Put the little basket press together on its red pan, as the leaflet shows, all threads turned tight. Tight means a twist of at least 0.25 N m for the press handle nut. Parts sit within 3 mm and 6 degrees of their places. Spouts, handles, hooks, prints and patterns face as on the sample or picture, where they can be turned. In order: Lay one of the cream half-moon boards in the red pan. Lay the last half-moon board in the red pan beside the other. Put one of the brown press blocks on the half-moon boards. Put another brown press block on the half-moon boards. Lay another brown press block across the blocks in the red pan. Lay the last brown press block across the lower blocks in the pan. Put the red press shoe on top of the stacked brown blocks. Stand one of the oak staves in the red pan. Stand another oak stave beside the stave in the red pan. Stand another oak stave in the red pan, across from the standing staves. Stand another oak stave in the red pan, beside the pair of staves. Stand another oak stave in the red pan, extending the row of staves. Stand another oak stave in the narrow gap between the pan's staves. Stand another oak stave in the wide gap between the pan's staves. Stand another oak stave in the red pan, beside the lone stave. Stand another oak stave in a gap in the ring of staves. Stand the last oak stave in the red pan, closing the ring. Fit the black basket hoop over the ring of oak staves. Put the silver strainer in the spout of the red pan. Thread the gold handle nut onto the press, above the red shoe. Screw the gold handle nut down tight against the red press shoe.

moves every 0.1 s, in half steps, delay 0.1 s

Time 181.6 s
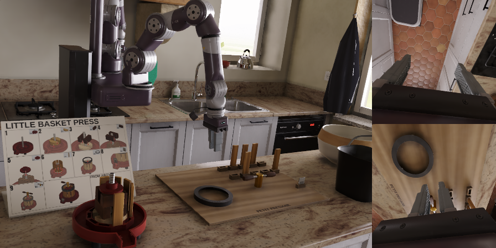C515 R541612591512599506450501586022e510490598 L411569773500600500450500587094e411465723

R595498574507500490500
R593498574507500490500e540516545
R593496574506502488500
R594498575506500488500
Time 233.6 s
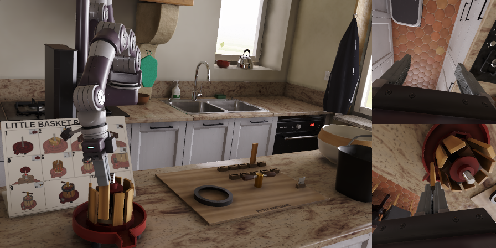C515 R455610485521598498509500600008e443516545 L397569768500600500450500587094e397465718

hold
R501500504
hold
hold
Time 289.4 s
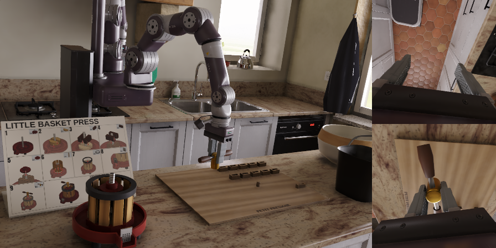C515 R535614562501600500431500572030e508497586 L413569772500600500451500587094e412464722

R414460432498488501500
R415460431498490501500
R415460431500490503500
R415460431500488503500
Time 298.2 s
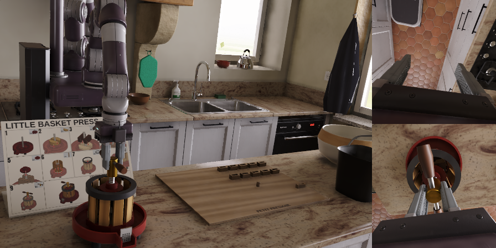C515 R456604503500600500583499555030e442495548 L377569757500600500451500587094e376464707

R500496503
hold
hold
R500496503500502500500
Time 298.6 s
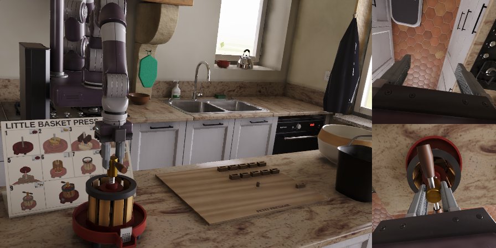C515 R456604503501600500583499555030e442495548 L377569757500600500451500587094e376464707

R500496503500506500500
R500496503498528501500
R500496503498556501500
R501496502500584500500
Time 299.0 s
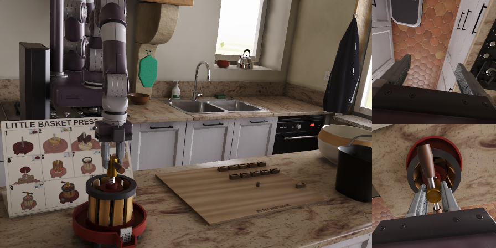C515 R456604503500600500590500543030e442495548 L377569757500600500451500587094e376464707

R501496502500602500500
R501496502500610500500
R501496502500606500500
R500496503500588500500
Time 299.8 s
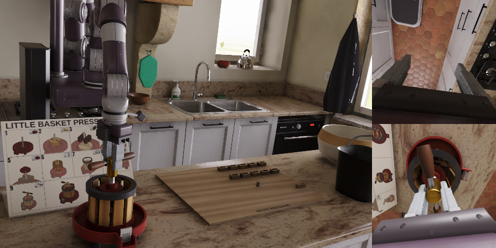C515 R456604503500600501578500438030e442495548 L377569757500600500451500587094e376464707

R500502503
R498500501497500500500
hold
hold
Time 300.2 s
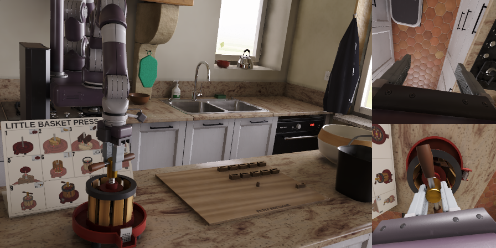C515 R457605504500600501578500438030e442496548 L377569757500600500451500587094e376464707

hold
R498500501
R498500501500502500500
R498500501498512501500
R498500501498526501500
R498502501500538500500
R498502501500550500500
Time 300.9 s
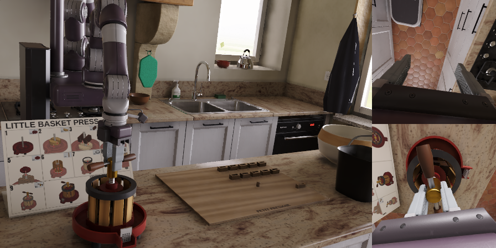C515 R456605504500600500572500431030e442496548 L377569757500600500451500587094e376464707

R498502501500572500500
R498502501500594500500
R498502501500604500500
R498502501501606502500
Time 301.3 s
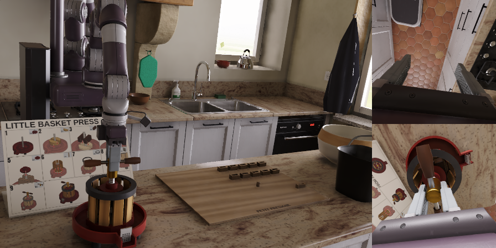C515 R456605504500600500531500405030e442496548 L377569757500600500451500587094e376464707

R498502501501606502500
R498502501501606502500
R498502501501606502500
R500502500501598502500
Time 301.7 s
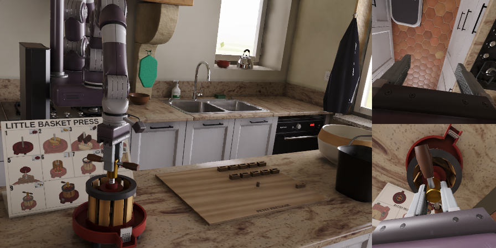C515 R456605504500600500456500410030e442496548 L377569757500600500451500587094e376464707

R500502500500564500500
hold
R500500500500504500500
hold
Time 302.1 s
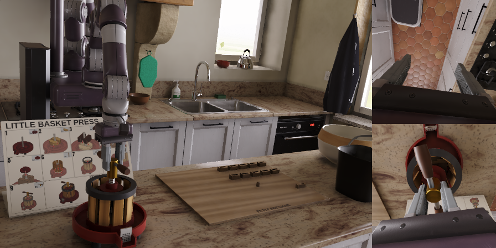C515 R456605504500600500420500440030e442496548 L377569757500600500451500587094e376464707

hold
R500498500 L500494500
hold
hold
hold
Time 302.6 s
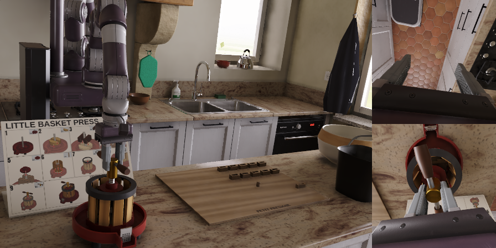C515 R456605504500600500420500440029e442496548 L377568757500600500451500587094e376464706

L500496503
hold
hold
hold
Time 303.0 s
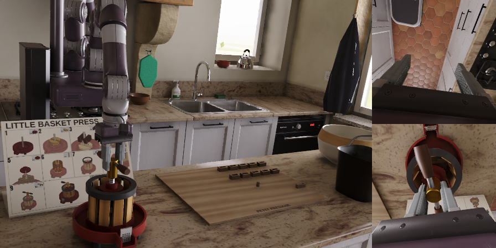C515 R456605504500600500420500440029e442496548 L377568757500600500451500587094e376464706

R501496502500500500513
R501498502
R500500503
R500490503
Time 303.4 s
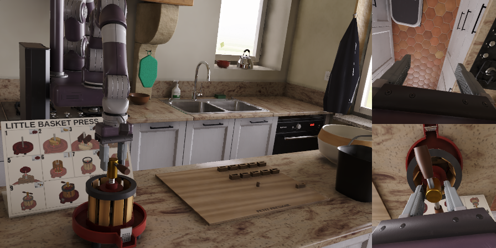C515 R457605503500600500420500440042e442496548 L377568757500600500452500587094e376464706

R500476503
R496464498
R491456494
R479462481
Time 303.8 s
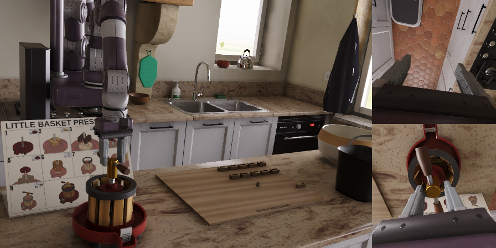C515 R456600503500600500420500440042e441494549 L377568757500600500452500587094e376464706

R463478463
R457494459
R464500465
R477500479
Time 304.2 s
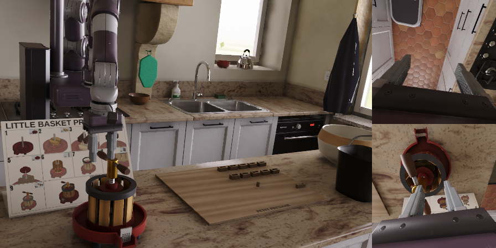C515 R449596496500600501420501440042e437493548 L377568757500600500451500587094e376464706

hold
hold
R502496503498500501460
R502498503498500501460
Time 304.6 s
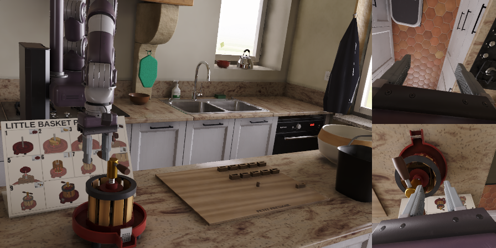C515 R447596494500600501420500440042e436495546 L377567757500600500451500587094e376464706

R501498502500500500460
R500498503500500500488
hold
R496510508
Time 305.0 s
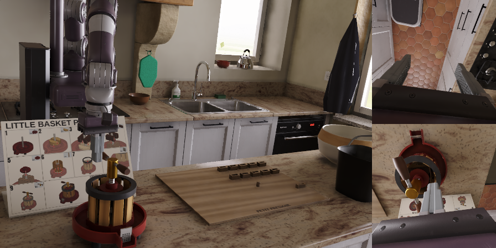C515 R447596494500600500420500440000e436495546 L377567757500600500452500587094e376464706

R492526516
R486536528500496500500
R481536539500490500500
R485526551500482500500
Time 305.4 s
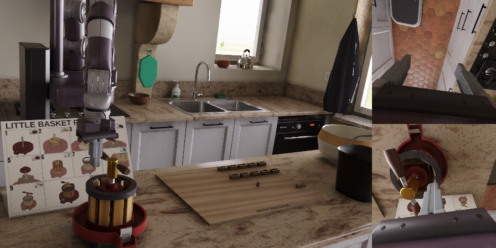C515 R445602497500600500421500438000e435496546 L377567757500600500451500587094e376464706

R496514562500474500500
R517504570500468500500
R538500571500464500500
R558498559500462500500
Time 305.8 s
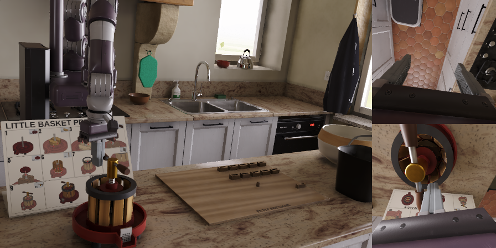C515 R446605510500600500435500424000e436493550 L377568757500600500451500587094e376464706

R575498541500460500500
R582498509500460500500
R581502482502460499500
R568502454502460499500
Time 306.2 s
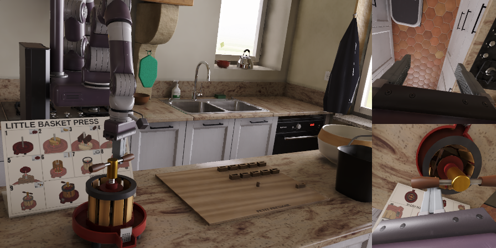C515 R460605515499600500458499409000e444491554 L377568757500600500452500587094e376464706

R550500433502460499500
R523500421499462498500
R497500418499462498500
R467500425499460498500
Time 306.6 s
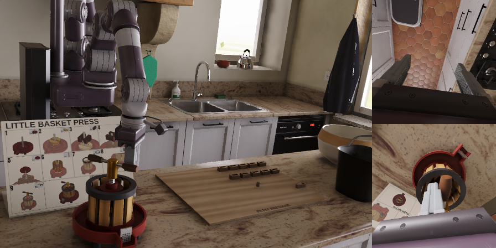C515 R469606501499600500486500401000e449499548 L377568757500600500451500587094e376464706

R443500440499460498500
R427498465499460498500
R417498492499462498500
R419498522498462501500
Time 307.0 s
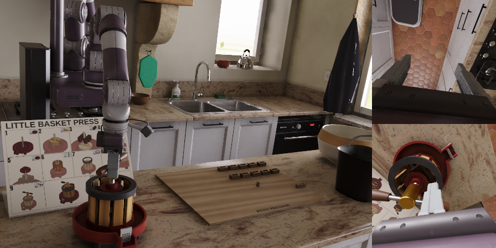C515 R457606491500600500514500401000e443504542 L377567757500600500451500587094e376464706

R430498549498460501500
R452498570500460500500
R476498582500460500500
R503500585501460502500
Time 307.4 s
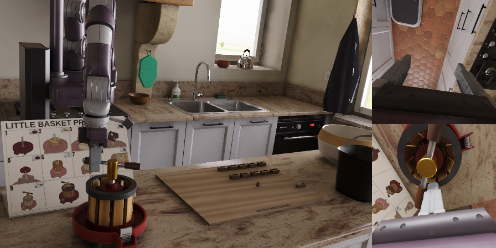C515 R444606501501600499541499409000e435497545 L377568757500600500451500587094e376464706

R529500580501460502500
R555500564501462502500
R574500543501462502500
R582500514502460499500
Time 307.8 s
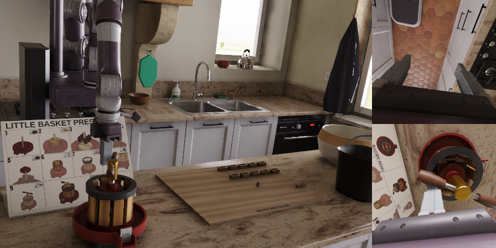C515 R451607515500600499565500424000e439492552 L377568757500600500452500587094e376464706

R582500487502460499500
R571500458502460499500
R552500436500462500500
R527500423499462498500
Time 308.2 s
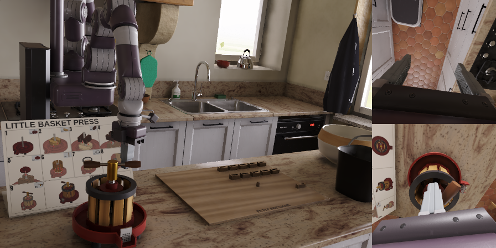C515 R467607510499600500584501446000e448495552 L377568757500600500452500587094e376464706

R501500417499462498500
R470500425499460498500
R446500438499460498500
R429498461499460498500
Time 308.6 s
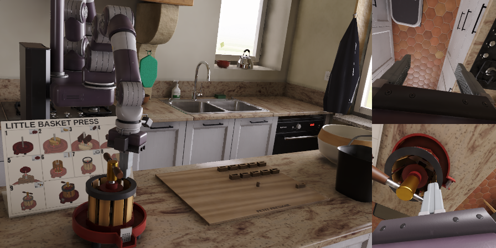C515 R465607494500600500596500472000e448503545 L377567757500600500451500587094e376464706

R419498488499462498500
R419498518497460500500
R426498542498460501500
R446498565500460500500
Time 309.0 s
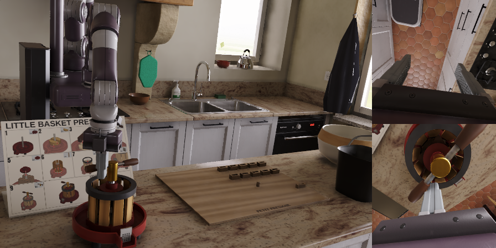C515 R449607493501600499600499500000e439503542 L377567757500600500451500587094e376464706

R471500581501460502500
R499500586501462502500
R526500583501462502500
R553498568501460502500
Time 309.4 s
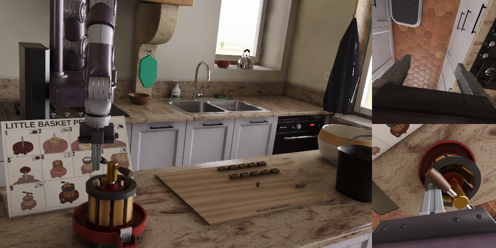C515 R445608508501600499596500527000e435495548 L377568757500600500452500587094e376464706

R570500548501460502500
R580500518500460500500
R583500491502460499500
R574500463502460499500
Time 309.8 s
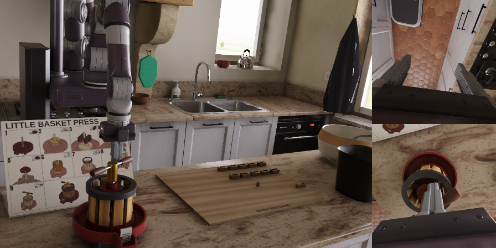C515 R459608516500600499584501554000e443493553 L377568757500600500452500587094e376464706

R558500440502462499500
R531500425499462498500
R504500418499462498500
R476500423499460498500
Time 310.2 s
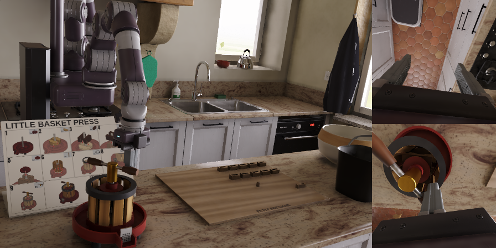C515 R469608503500600500566500575000e449500548 L377568757500600500451500587094e376464706

R452500436499460498500
R431498457499460498500
R417498482499462498500
R418498511497462500500
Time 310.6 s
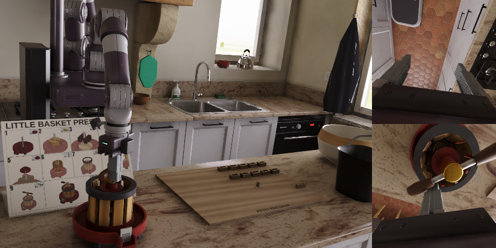C515 R458609491500600501542499591000e444506542 L377567757500600500451500587094e376464706

R425500540498460501500
R445498563498460501500
R467498579500460500500
R496498585501462502500
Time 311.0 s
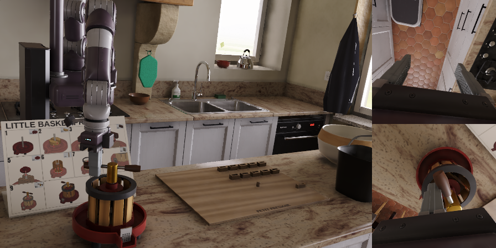C515 R445609499501600499515500599000e436500544 L377568757500600500451500587094e376464706

R522500583501460502500
R547500570501460502500
R567500550500462500500
R579500523502462499500
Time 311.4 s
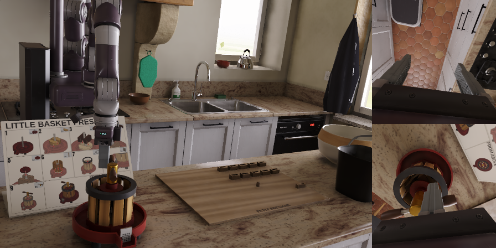C515 R450609514500600500487500599000e438494551 L377568757500600500452500587094e376464706

R584500495502460499500
R577500466500460500500
R560500443500462500500
R539500449500472497500
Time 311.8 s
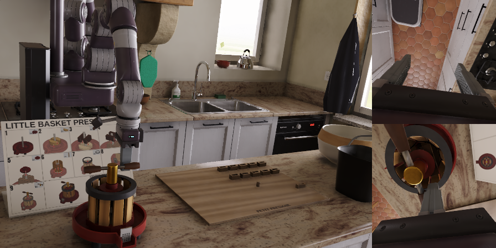C515 R466609512499600500459500591000e448496552 L377568757500600500452500587094e376464706

R519498471500486497500
R502498493499496498500
hold
hold
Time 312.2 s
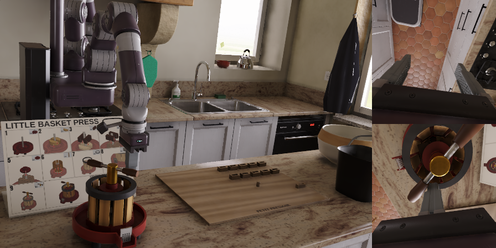C515 R469610506500600501450500587000e450500549 L377567756500600500451500587094e376464706

R497498482500490500500
R494500448500476500500
R478500427500466500500
R458502429499462498500
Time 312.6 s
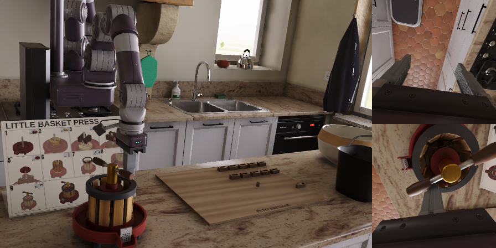C515 R468609500500600501441499581000e449503546 L377568757500600500452500587094e376464706

R448500449499466498500
R451498474497474500500
R471484494498486501500
R492460503
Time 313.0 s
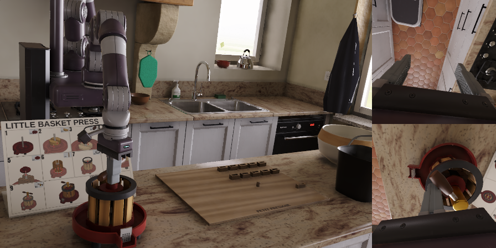C515 R459610490500600500425500566000e444507541 L377567756500600500451500587094e376464706

R502452523
R498456548500502500540
R490472564500500500540
R488486564500498500530
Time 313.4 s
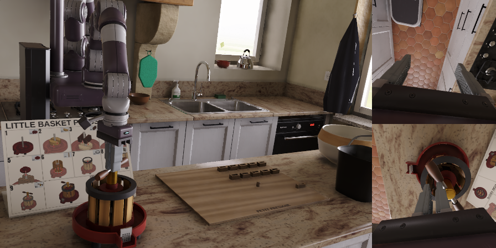C515 R458601496500600500425500566028e442500545 L377567757500600500451500587094e376464706

R490496547
R495498524
hold
hold
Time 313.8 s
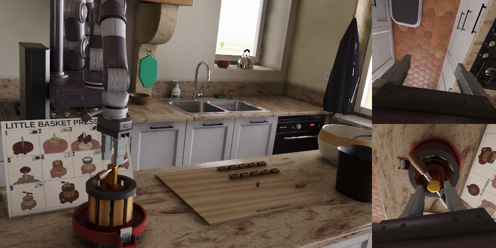C515 R456600504500600500424500565043e441493550 L377568757500600500452500587094e376464706

hold
hold
hold
R501498504
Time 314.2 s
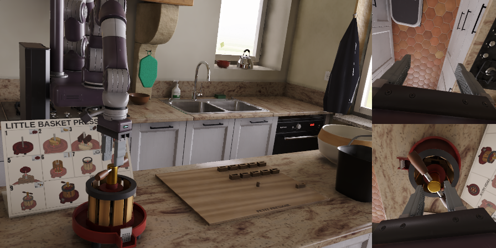C515 R456601503500600500424500565043e441493550 L377567757500600500451500587094e376464706

hold
hold
R501502502
R501518502500498500500
R500536503
